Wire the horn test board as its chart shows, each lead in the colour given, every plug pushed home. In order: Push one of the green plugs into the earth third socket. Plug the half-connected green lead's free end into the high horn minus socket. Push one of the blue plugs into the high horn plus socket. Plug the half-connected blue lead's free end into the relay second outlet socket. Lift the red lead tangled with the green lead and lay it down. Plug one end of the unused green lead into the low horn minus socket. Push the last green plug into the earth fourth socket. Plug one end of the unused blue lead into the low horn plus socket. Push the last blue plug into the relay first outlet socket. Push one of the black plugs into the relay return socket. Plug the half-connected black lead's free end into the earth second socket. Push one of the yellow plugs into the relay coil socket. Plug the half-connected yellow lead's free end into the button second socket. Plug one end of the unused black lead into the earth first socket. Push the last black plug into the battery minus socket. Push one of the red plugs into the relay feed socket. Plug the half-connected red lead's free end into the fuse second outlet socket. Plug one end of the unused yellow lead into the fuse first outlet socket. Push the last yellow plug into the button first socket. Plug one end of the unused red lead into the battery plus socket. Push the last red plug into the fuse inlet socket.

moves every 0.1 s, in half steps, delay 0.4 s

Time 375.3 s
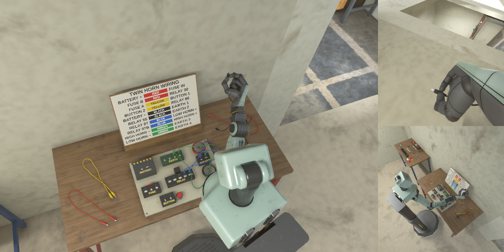C556 R555768494435475572574500567000t523543629i525566630m508554576r487551567e549844372

R468570442476474467500
R469570444475474465500
R468570447475474461500
R468568451476474458500
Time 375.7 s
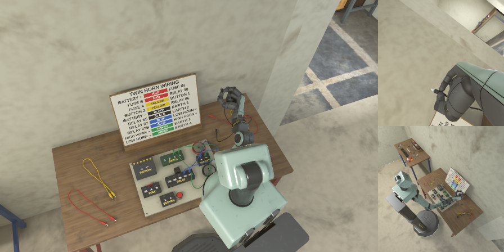C556 R548783482423501564564500577000t523543629i526566630m508554576r487551567e549846364

R466568457477474456500
R465568459477474451500
R465568459479472450500
R465568459481472451500
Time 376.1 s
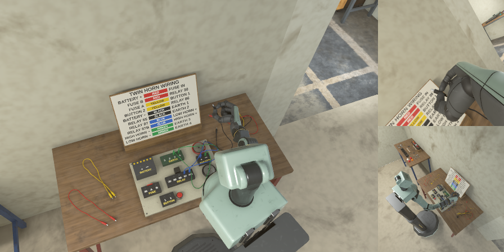C556 R541799469417532546548499587000t523543629i526566630m508554576r487551567e549847361

R465566459485474449500
R465566459487474448500
R463566459489476449500
R459564460491476448500
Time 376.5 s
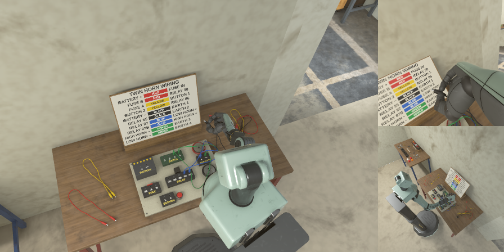C556 R534816458428566523530499595000t523543629i526566630m508554576r487551567e547847363

R458558463494480449500
R459552465496484453500
R458548468498484456500
R459546469499486460500
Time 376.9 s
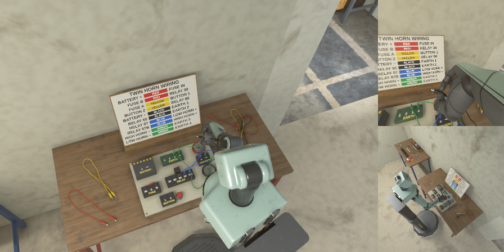C556 R527832448456590506512499599000t523543629i526566630m508554576r487551567e541848359

R462544470499488460500
R462544470501488459500
R460544471502488461500
R462544470503488462500t501507497i500492495
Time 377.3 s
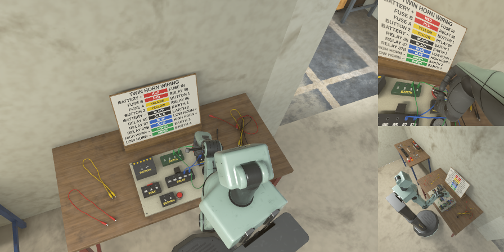C556 R520844441490600500499500600000t523543629i526566630m508554576r487551567e535850350

R464542469503488462500t502508496i501491494
R463544472505488461500t502509496
R463548472506488463500
R464550474505488466500t501509496i502491495
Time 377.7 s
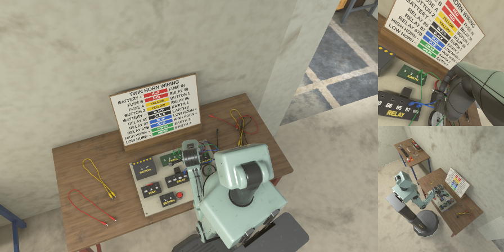C556 R513854434521598501490501600000t523543629i526566630m508554576r487551567e535850341

R473548478504492473500
R482544487502494483500
R492540493501496493500
R498532496
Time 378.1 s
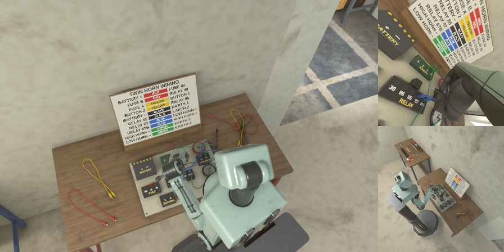C556 R506863428548587508481501598000t523543629i525566630m508554576r487551567e538850336

R499524498t501506498i501494496
R500516500t500503499i500496498
R500508500500500500500
R500504500
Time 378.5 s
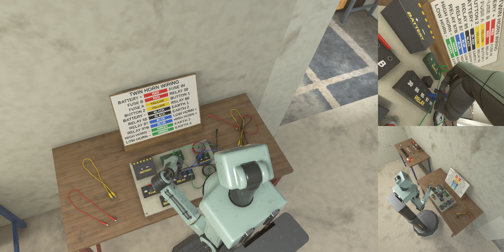C556 R503872425557581512477501597000t523543629i525566630m508554576r487551567e541850334

Ri501496497
hold
hold
R507508505500502496500
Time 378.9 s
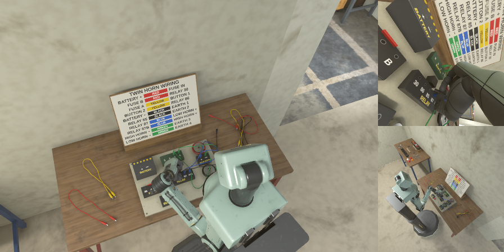C556 R503875425557581512477501597000t523543629i525566630m508554576r487551567e541850334

R512514510501504493500
R509514509
R506510508
R505506506502500499500
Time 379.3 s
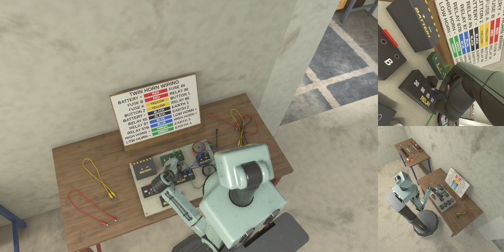C556 R503876425558581512478501597000t523543629i525566630m508554576r487551567e541850334

R504504503
R503504501
R504504503
hold
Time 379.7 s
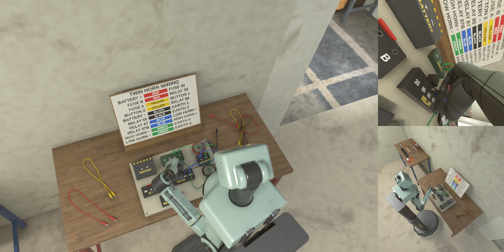C556 R505879427560579512479502598000t523543629i525566630m508554576r487551567e541850334

R500500500
R495500498501500493500
R489500497502500486500
R487500496502500483500
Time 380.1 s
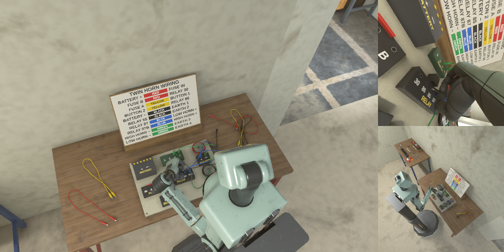C556 R506879428560579512479501598000t523543629i525566630m508554576r487551567e541850334

R488500495504498482500t500505498i501495497
R489500497504498482500i501494496
R489502497502500483500t501507497i501493496
R487502498503500485500i501492495
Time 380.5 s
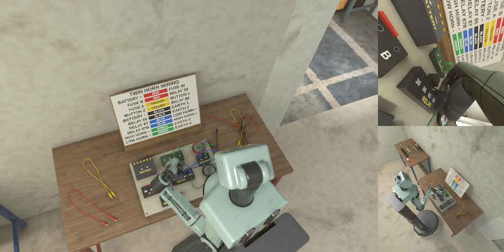C556 R505879427566574513479501598000t523543629i525566630m508554576r487551567e539850336

R489502497503500485500t502508496i502491495
R492502497502500490500t502509496
R497502499
Ri502490494
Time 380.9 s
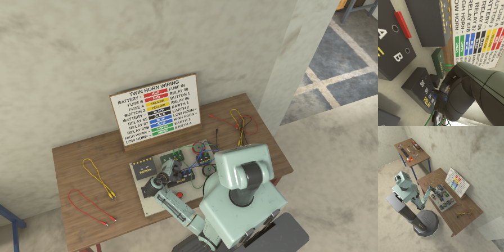C556 R503878427575565515479501598000t522543629i525566630m508554576r487551567e537850338

hold
hold
hold
hold
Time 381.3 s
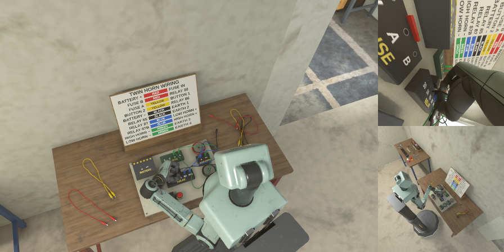C556 R502878427578560516479501598000t522543629i525567631m508554576r487551567e535850339

hold
hold
hold
hold
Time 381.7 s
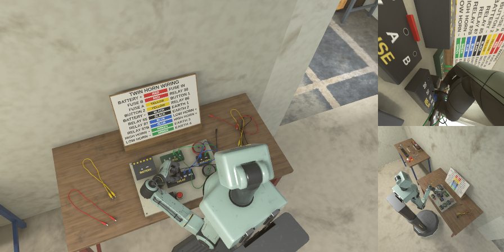C556 R502878427578560516479501598000t522543629i525567631m508554576r487551567e535850339

Rt502511495i502488492r500500501
Rt503518490i504482487m500500501
R501502497t504522488i505479484
R500502496t504523487i505478483
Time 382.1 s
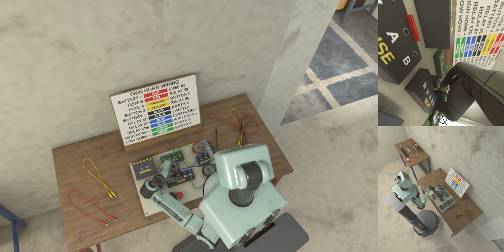C556 R502878427578560516479501598000t522543629i525567631m508554576r487551567e535850339

R499504498500500496500
R499504503501500493500i505477483m500500499r500500499
R502504499501500493500
R504506495502500495500
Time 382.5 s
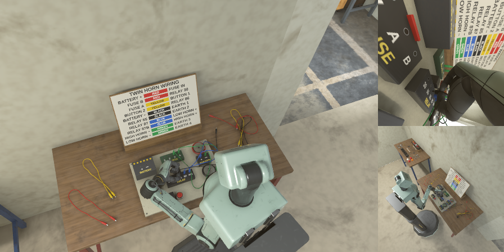C556 R502878426578560516479501598000t522544629i525567631m508554577r486551568e536850339

R504506500
R502508504498500501500
R502508499497500504500
R503506494497500504500
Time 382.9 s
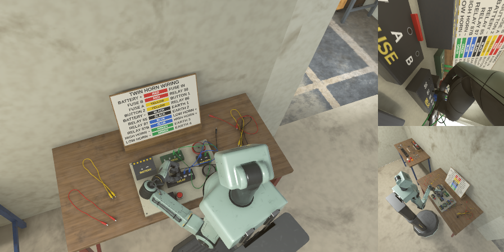C556 R502878426581556517479501598000t522544629i525567631m508554576r487551567e535850339

R501504497498500505500
R499504503498500505500
R499506498497500504500
R501504493
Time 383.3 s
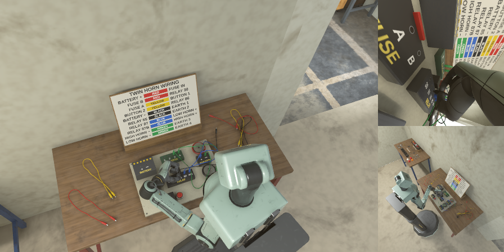C556 R502879427580557517479501598000t522544629i525567631m508554576r487551567e535850339

R501504497
R498504501
hold
R499504498
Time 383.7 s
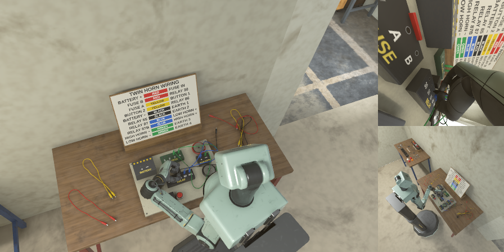C556 R502879426579560516479501598000t522545629i525567631m508554576r487551567e536850339

hold
hold
R498506496
R498510496
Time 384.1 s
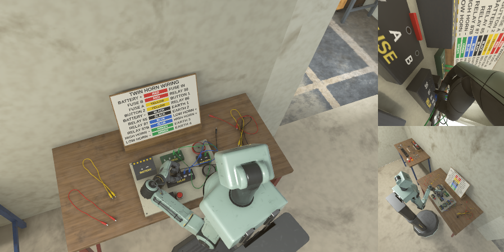C556 R502879427579560516479501598000t522545629i525567631m508554576r487551567e536850339

R500514496
R503514492
R503514494t505521488
R503514496
R501516497
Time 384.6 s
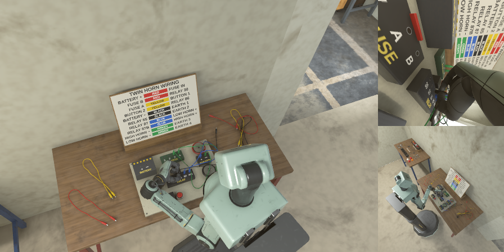C556 R502880427578560516479501598000t522545629i525567631m508554576r487551567e536850339

R498520496t504522486i505477484
hold
R497516495
hold
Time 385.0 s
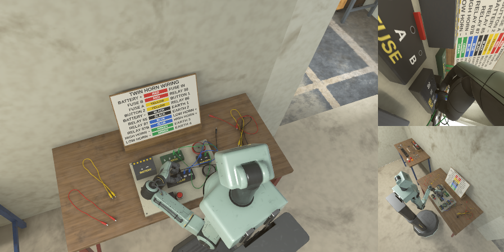C556 R502881426578560517479500598000t521545629i525568631m508554576r487551567e536850338

R500516496
hold
hold
R501506497
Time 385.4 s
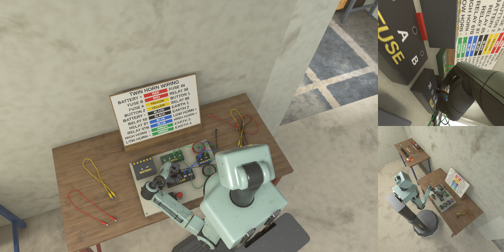C556 R502881426578560517479500598000t520545628i524568632m508554576r487551567e536850338

R500500500
R500496500
hold
R499496498
R499496498
hold
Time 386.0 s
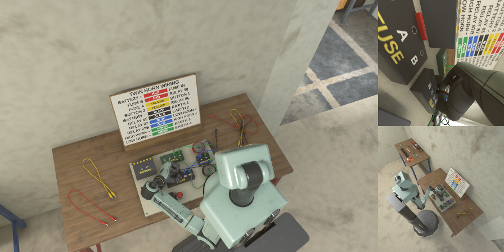C556 R502881426578560516479501598000t520545628i524568632m508554576r487551567e536850338

hold
R499500498t502511494i502487493
R499502498t500499500i500499500
Ri500501500
